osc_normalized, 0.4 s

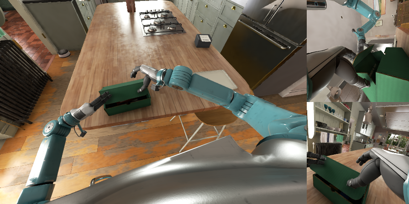R 480 -62 1102, 23 58 -78, 93 12 36, 65, tips 15 7 125, 21 87 126, 4 87 125. L 475 103 1052, 69 -69 -22, 37 59 -72, 80, tips 15 1 124, 21 -94 125, 5 -94 125. Base. Head -18 55. Camera 102 -23 1475, 55 -18 -82, -31 -95 0

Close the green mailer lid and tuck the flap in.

[0.034, 0.157, -0.068, -0.095, 0.352, 0.083, -0.37, 0.000, 0.000, 0.000, 0.000, 0.000, 0.000, 0.000, 0.000, 0.000, 0.000, 0.000, 0.000, 0.000, 0.000, 0.000, -0.64, 0.000, 0.000, 0.000, 0.000, 0.000, 0.000, 0.000, 0.000, 0.000, 0.000, 0.000, 0.000, 0.000, 0.000]
